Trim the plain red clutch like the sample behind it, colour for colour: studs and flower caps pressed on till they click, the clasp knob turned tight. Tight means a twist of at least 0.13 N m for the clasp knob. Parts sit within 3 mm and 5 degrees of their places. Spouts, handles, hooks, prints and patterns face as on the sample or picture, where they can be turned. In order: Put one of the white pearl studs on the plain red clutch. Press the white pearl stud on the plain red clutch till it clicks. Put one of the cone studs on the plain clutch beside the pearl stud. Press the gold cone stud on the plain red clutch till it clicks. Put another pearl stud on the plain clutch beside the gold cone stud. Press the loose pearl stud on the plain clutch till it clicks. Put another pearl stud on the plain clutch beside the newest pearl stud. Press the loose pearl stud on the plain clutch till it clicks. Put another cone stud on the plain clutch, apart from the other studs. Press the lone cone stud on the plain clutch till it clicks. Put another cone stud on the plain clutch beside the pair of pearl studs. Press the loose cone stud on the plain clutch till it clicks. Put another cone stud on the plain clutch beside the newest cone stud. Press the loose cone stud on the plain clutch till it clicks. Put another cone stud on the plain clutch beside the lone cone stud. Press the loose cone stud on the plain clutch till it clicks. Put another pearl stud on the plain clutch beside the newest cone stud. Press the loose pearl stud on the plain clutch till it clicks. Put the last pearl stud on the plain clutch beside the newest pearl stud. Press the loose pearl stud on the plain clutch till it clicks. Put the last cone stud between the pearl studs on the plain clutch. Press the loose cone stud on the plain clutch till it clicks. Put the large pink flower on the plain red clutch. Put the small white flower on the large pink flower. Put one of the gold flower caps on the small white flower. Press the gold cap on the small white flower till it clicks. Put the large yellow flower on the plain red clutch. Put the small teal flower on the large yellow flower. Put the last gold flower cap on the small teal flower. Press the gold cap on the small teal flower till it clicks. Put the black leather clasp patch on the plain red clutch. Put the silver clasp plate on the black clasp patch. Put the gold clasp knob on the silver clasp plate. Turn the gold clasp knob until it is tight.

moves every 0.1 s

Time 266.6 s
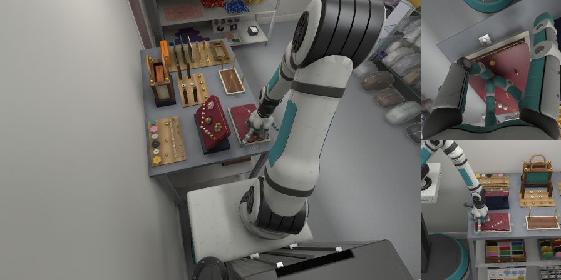C560 R558691373500600500455500589007t500488633i601467639m507510633r493508632l398467639e550540321 E488560

hold
hold
R500500500
R500502500
R500502500
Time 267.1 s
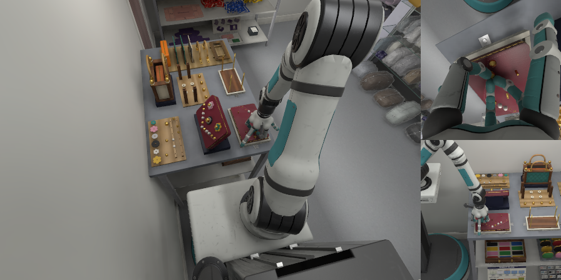C560 R558692373500600500455500589007t500488633i601467639m507510633r493508632l398467639e550541322 E488560

R500502499
Rt500502498i501500499
hold
hold
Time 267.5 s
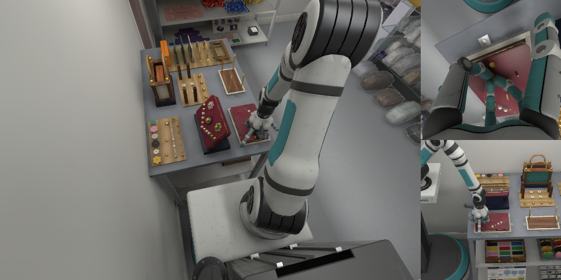C560 R558692373500600500455500589007t500488633i601467638m507510633r493508632l398467639e550541323 E488560

R501494499
R501488499
R500485499
R500486499
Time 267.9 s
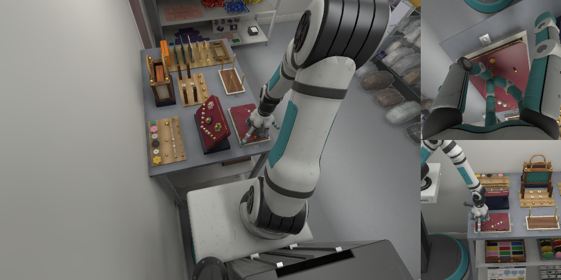C560 R558688373500600500455500589007t500489633i602467638m507510633r493508632l398467639e549539320 E488560

R500490499
R500493499
hold
hold
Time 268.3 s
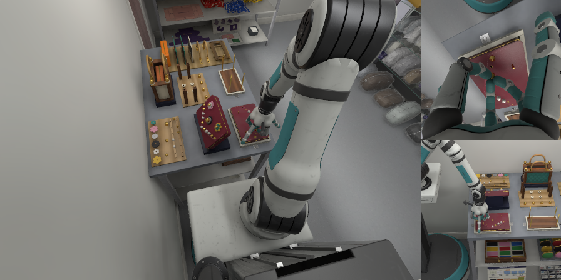C560 R558685373500600500455500589007t500489633i602467638m507510633r493508632l398467639e549538317 E488560

R501499499
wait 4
Rt500503498i499500501
hold
hold
